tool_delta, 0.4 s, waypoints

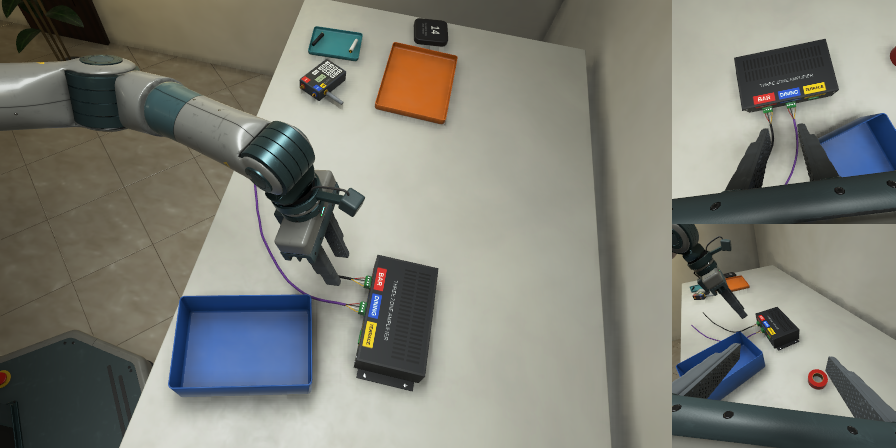R -47 581 -25, 55 51 66, 69 16 -70, 128. L 41 705 327, 33 94 -11, -28 -1 -96, 41. Camera 835, 5 87 50, 100 -6 0

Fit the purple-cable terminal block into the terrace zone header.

R500500500500500500500 L513520587503490494500
